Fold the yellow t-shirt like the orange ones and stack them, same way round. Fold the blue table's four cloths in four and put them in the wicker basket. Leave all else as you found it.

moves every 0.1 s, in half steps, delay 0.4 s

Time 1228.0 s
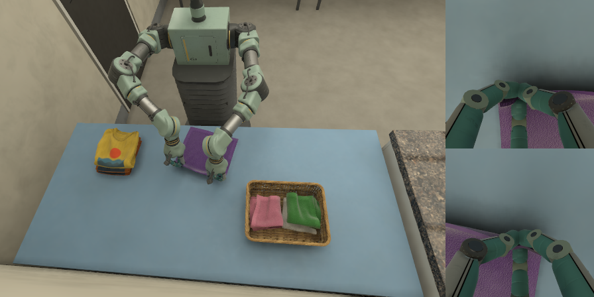C560 R427745372495597478425511565000t500493647i505501648m491506648e387658433 L474749355496599487403493479000t500504647i506497646m489492645e518674418

R515452550493500503500 L516454548493500503500
R516454554493500503500 L515458552493500503500
R517462558493500503500 L517466556493500503500
R517470558491500504500 L517472558491500504500
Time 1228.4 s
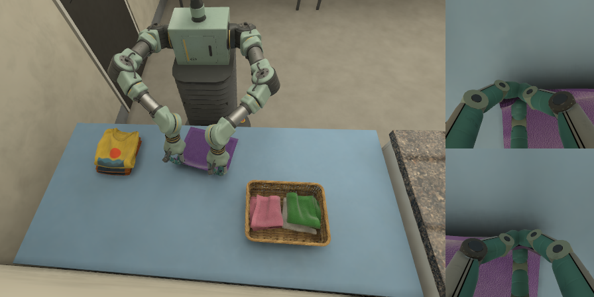C560 R428741374492597479430510571000t500493647i505501648m491506648e389654434 L475742359493598479402489481000t500504647i506497646m489492645e528668420

R518476559489500504500 L518478559489500504500
R519482561487500505500 L519480561487500505500
R519486561486500503500 L519484561489500504500
R518490559488500502500 L520488559489500504500
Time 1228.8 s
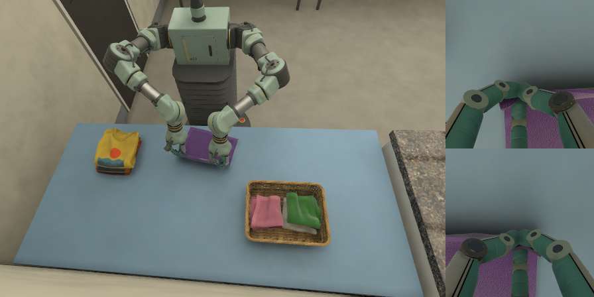C560 R430734382491596474430512570000t500493647i505501648m491506648e388645438 L477735366491596475403486481000t500504647i506497646m489492645e537662423

R517494556490500502500 L517494558491500504500
R518498553493500503500 L516500554491500504500
R516504549493502503500 L515504550493500503500
R515508546493500503500 L515508546493500503500
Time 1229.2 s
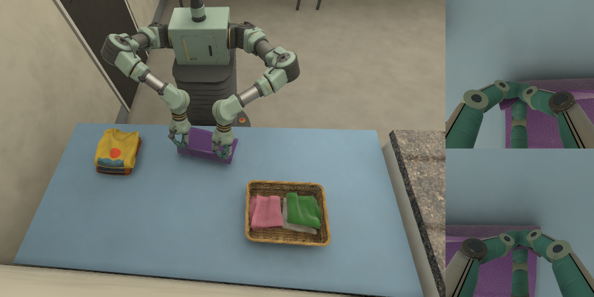C560 R433731390488594469429514569000t500493647i505501648m491506648e389638441 L480733374489595469403483482000t500504647i506497646m489493645e547659427

R512510543493500503500 L514510542494500500500
R510512539494500502500 L512512538494500500500
R509512535494500502500 L508512533
R507510529 L507510529496500501500
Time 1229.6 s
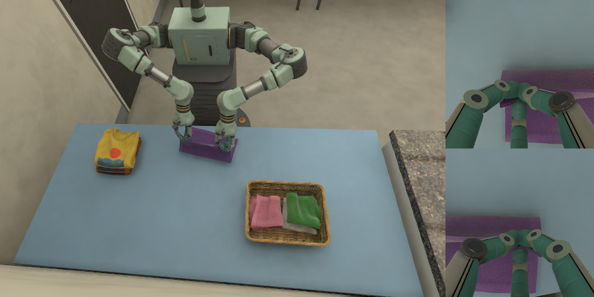C560 R436731399487592463429517568000t500493647i505501647m491506648e392635443 L483732383487592463404480483000t500504647i506497646m489493645e554658431

R503506520 L503506520
hold
hold
hold
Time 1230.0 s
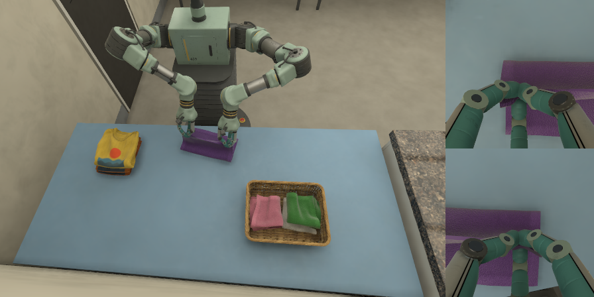C560 R439733405485590460429519568000t500493647i505501647m491506648e395634443 L486734389487591460404479484000t500504647i506497646m489493645e558659433

R499498503
hold
hold
R499498503
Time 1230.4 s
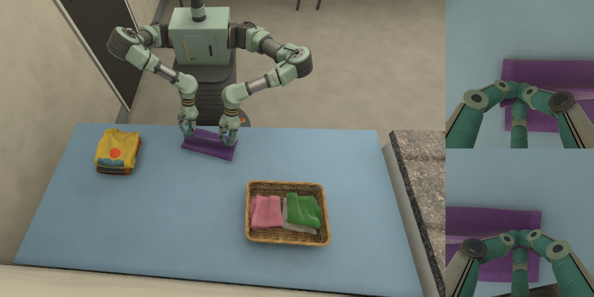C560 R439734407485590459429519568000t500493647i505501647m491506648e396634442 L486735392486590459404478484000t500504647i506497646m489493645e559660433

L497496499
L495496498
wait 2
L499498503498500501500
hold
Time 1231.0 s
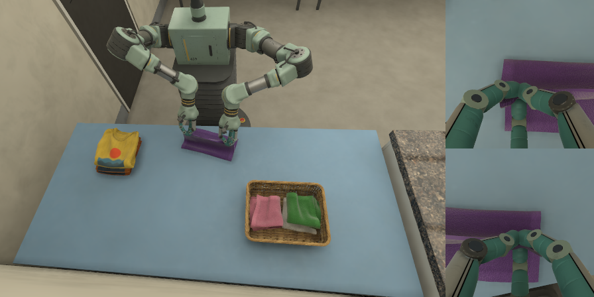C560 R439734407485590459429519568000t500493647i505501647m491506648e397634442 L486735391486590459404478484000t500504647i506497646m489493645e559660433

hold
R500506506 L500504506
R500514511497500499500 L502510510
R503524518e518514491 L502520516498500501500
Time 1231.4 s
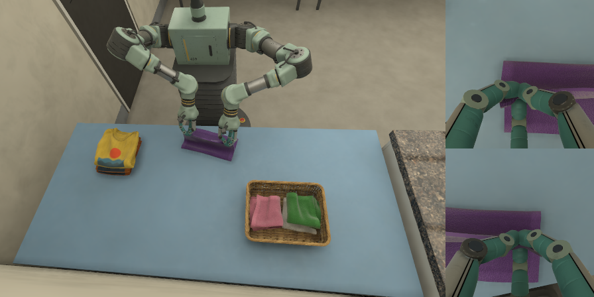C560 R439734407485590459429519568000t500493647i505501647m491506648e397634442 L486735391486590459404478484000t500504647i506497646m489493645e558660433

R504530522496502500500e524518489 L504524522
R506534528 L506530528496500501500
R507538529 L509532531e509518501
R507538531496500501500 L510534533496500500500
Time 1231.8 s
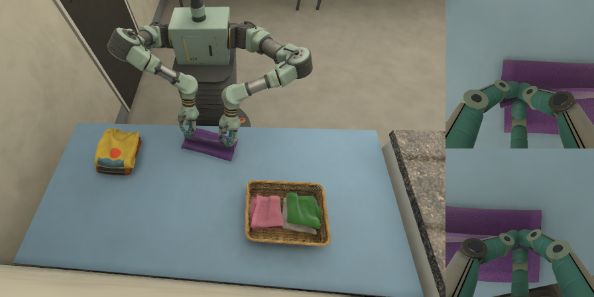C560 R439735408485590459429520568000t500493647i505501647m491506648e397635442 L486736392486590459404477484000t500504647i506497646m489493645e559661433

R508538533 L508536533
R508536533 L508534533
R509534535497500499500 L508532533498500501500
R507528529 L507526531
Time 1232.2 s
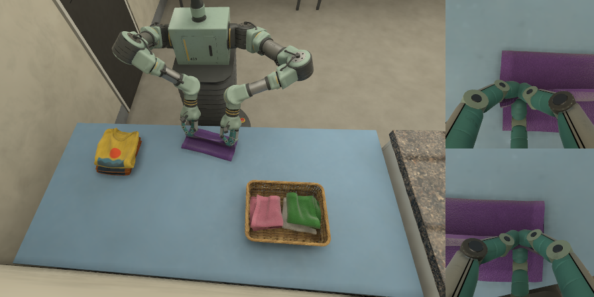C560 R441741412485589457429521568000t500493647i505501647m491506648e401637440 L488741395485589457404476485000t500504647i506497646m489493645e561664433

R505520526 L505522526
R504512518498500501500 L504514518498500501500
L502506510
hold
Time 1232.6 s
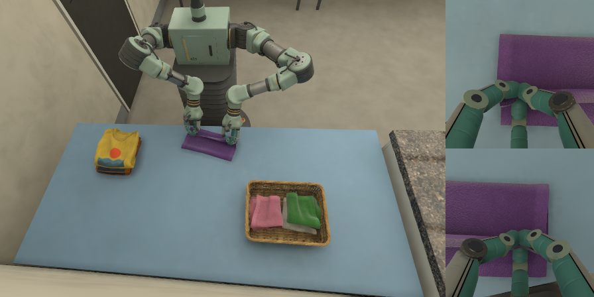C560 R442747416485588456429521567000t500493647i505501647m491506648e405641438 L489747400485589456404476485000t500504647i506497646m489493645e562667433

hold
hold
hold
hold
